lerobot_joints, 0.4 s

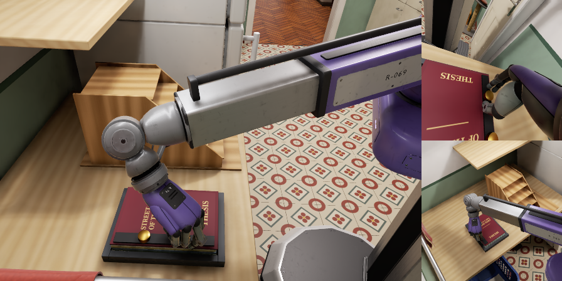R joints -42 81 219 28 -104 -129, 455 464 62, 1 1 -100, -99 14 -1, 30, tips 15 25 122, 24 70 123, 6 71 123, -9 31 79, -18 32 70. Torso joints 699. Base. Camera 288 774 576, 29 -73 -62, -92 -40 4
{"j1.pos": -41.7, "j2.pos": 80.6, "j3.pos": 219.4, "j4.pos": 28.4, "j5.pos": -104.0, "j6.pos": -129.0, "grip.pos": 32, "thumb_x.pos": 15.2, "thumb_y.pos": 25.1, "thumb_z.pos": 122.1, "index_x.pos": 23.6, "index_y.pos": 69.9, "index_z.pos": 123.4, "middle_x.pos": 6.0, "middle_y.pos": 70.5, "middle_z.pos": 122.8, "ring_x.pos": -8.8, "ring_y.pos": 31.3, "ring_z.pos": 78.5, "little_x.pos": -18.3, "little_y.pos": 32.2, "little_z.pos": 70.0, "t1.pos": 698.7, "forward.pos": 0.0, "left.pos": 0.0, "turn_left.pos": 0.0}

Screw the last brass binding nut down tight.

{"j1.pos": -44.0, "j2.pos": 80.9, "j3.pos": 240.7, "j4.pos": 21.9, "j5.pos": -111.0, "j6.pos": -142.1, "grip.pos": 16, "thumb_x.pos": 15.2, "thumb_y.pos": 31.9, "thumb_z.pos": 122.1, "index_x.pos": 23.8, "index_y.pos": 62.6, "index_z.pos": 123.2, "middle_x.pos": 6.0, "middle_y.pos": 61.9, "middle_z.pos": 122.8, "ring_x.pos": -8.8, "ring_y.pos": 31.2, "ring_z.pos": 78.2, "little_x.pos": -18.1, "little_y.pos": 32.3, "little_z.pos": 70.3, "t1.pos": 698.7, "forward.pos": 0.0, "left.pos": 0.0, "turn_left.pos": 0.0}
